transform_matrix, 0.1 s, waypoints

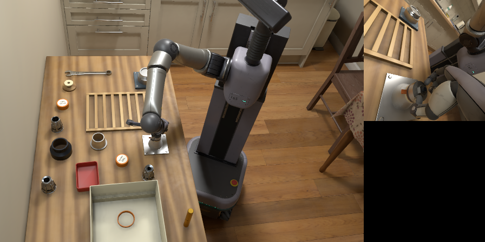R 424 -269 70, 0 -1 -100, -99 16 0, 16, tips 14 19 91, 14 59 92, 5 37 62, -8 34 55. Base. Camera 1262 -54 1164, -65 -10 -75, -30 94 13
matrix: -0.163 -0.987 0.004 0.424 -0.987 0.163 -0.006 -0.269 0.005 -0.005 -1.000 0.070; gripper: 0.016; thumb: 0.014 0.019 0.091; index: 0.014 0.059 0.092; middle: 0.005 0.037 0.062; ring: -0.008 0.034 0.055
base: 0.000 0.000 0.000

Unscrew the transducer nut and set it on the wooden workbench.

matrix: -0.937 -0.349 -0.007 0.426 -0.349 0.937 -0.004 -0.268 0.007 -0.001 -1.000 0.070; thumb: 0.015 0.019 0.091; index: 0.014 0.060 0.092; middle: 0.005 0.037 0.061; ring: -0.009 0.034 0.055
base: 0.000 -0.001 0.000
